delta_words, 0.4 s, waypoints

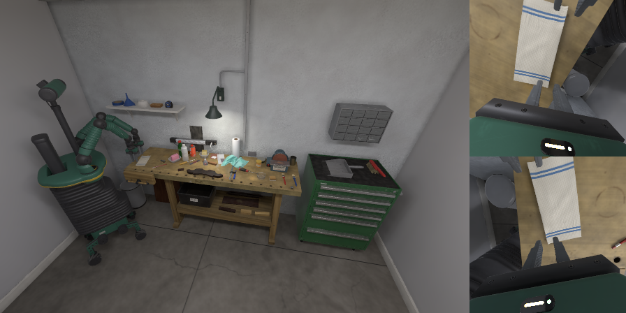R -1050 1108 1692, 0 100 0, 100 0 6, 27. L -1059 1108 1852, 0 100 0, -100 0 -6, 27. Base. Camera 1163, 0 53 85, 100 0 0

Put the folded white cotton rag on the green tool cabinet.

R right 5 down 42 away 1 ccw 1 L right 1 down 41 ccw 1 B500500500
